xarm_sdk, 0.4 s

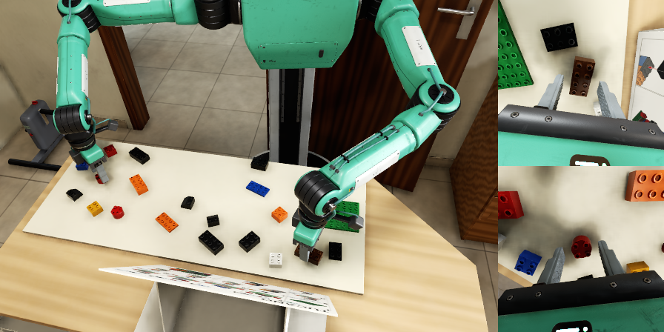R 436 -602 42, 1 1 -100, 70 71 1, 52. L 695 6 53, 0 0 -100, 88 -47 0, 53. Base. Camera 1188 -89 877, -68 -5 -73, -3 100 -5
right.set_servo_cartesian([436.1, -602.0, 41.7, 179.2, 0.1, 135.3])
right.set_gripper_position(403)
left.set_servo_cartesian([694.6, 5.8, 53.1, 179.7, 0.1, 61.9])
left.set_gripper_position(406)
base.move(0.0, 0.0, 0.0)

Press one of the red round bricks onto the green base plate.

left.set_servo_cartesian([695.1, 5.1, 43.0, 179.3, -0.5, 61.4])
base.move(0.0, 0.1, 0.0)
